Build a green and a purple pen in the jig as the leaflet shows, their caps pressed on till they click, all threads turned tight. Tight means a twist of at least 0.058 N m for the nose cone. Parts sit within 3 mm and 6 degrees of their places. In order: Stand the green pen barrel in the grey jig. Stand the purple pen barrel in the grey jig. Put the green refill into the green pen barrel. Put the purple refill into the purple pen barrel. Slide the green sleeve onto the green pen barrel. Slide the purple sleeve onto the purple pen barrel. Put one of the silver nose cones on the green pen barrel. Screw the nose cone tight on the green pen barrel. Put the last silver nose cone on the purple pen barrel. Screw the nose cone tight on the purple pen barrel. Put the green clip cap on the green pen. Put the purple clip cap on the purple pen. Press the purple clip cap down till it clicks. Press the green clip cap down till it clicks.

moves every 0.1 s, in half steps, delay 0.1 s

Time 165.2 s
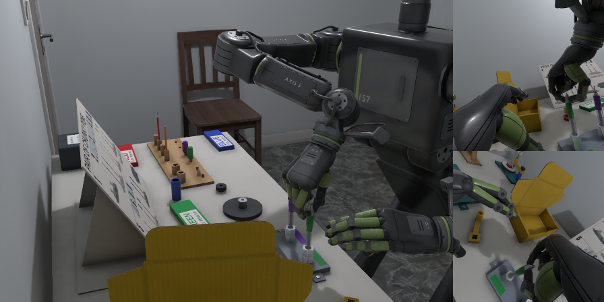C523 R538622448501600500422500437001t516535606i518557608m506546562r490543555l478543550e504555516 L553622427428562532570565531096t515512623i521394624m504394625r487393622l472396602e652639465

R501496504503528501500t503510495i502489494
R501496504502510499500l500499501
Ri502489494m500500501
Rt502511494i502489493
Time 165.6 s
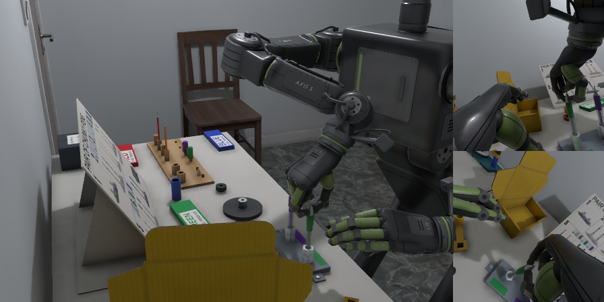C523 R538621449500600501412500452002t517535606i518557608m506546562r490543555l478542550e506556514 L553622427428562532570565531096t515512623i521394624m504394625r487393622l472396602e652639465

R501498504500502500500t503514493i503486492r500500501
R501498504500518500500t503516491i504485490e507528489
R501498504500534500500t503518490i504483488e509556484
R501498504500540500500t504520488i505481486e518560479
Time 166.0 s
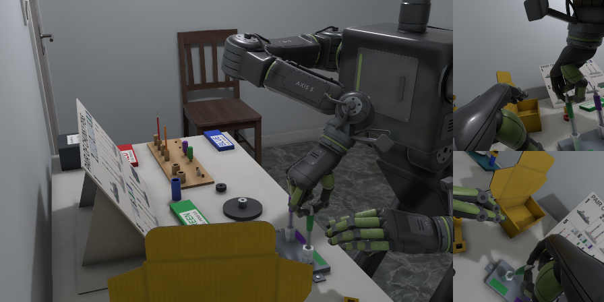C523 R538621449500600501408500460001t516535606i518557608m506546563r490543556l478542551e507561512 L553622427428562532570565531096t515512623i521394624m504394625r487393622l472396602e652639465

R501498504500540500500t505522486i505479485
R501498504500526500500
hold
hold
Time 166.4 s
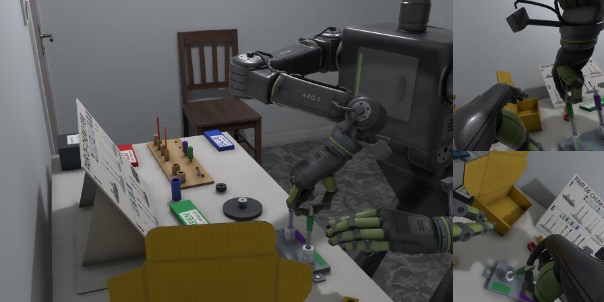C523 R538621448500600501402500481001t515535606i519557608m506546563r490543556l478542551e510566509 L553622427428562532570565531096t515512623i521394624m504394625r487393622l472396602e652638465

Rt505517490i504484489
Rt502506497i501494497
Rt500499500i500501500
Rt500496501i500503500
